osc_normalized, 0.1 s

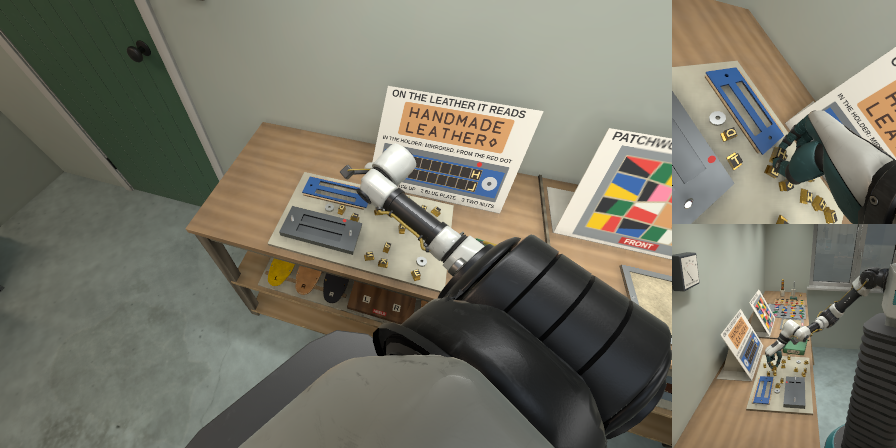R 424 -479 89, -5 3 -100, 85 -53 -6, 5, tips 15 32 124, 16 60 125, 6 45 63, -10 42 57, -22 42 51. Base. Head -38 55. Camera 47 -51 739, 45 -36 -82, -62 -78 0

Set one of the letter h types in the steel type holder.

[-0.006, 0.110, -0.002, 0.014, 0.018, -0.097, 1.00, 0.000, 0.000, 0.000, 0.000, 0.000, 0.000, 0.000, 0.000, 0.000, 0.000, 0.000, 0.000, 0.000, 0.000, 0.000, 0.000, 0.000, 0.000, 0.000, 0.000]
